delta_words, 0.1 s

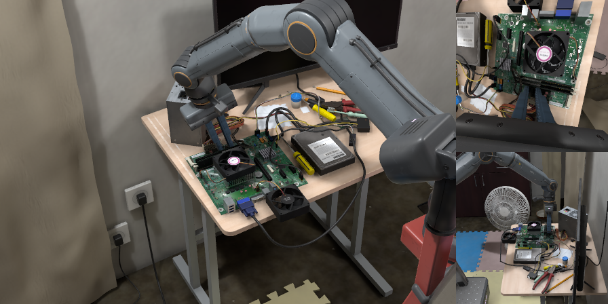R -58 1277 1455, 23 97 11, -88 26 -41, 17. Camera 1312, -3 67 74, 100 4 0

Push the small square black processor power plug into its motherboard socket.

R right 1 down 1 away 2 tipaway 0
